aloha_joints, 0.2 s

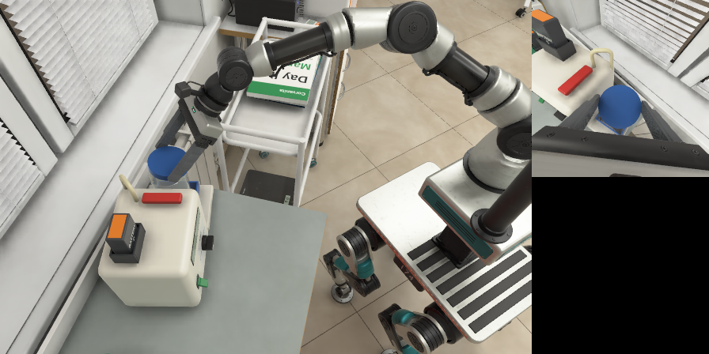R joints -36 56 43 58 -22 36 -19, 398 715 1079, 7 67 -74, 99 -10 0, 95. Torso joints 222. Camera -220 800 1808, 51 -29 -81, -50 -87 -1
[-0.637, 0.983, 0.748, 1.016, -0.392, 0.628, -0.333, 0.74, 0.222]

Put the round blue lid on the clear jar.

[-0.634, 0.989, 0.744, 1.035, -0.394, 0.605, -0.332, 0.66, 0.222]
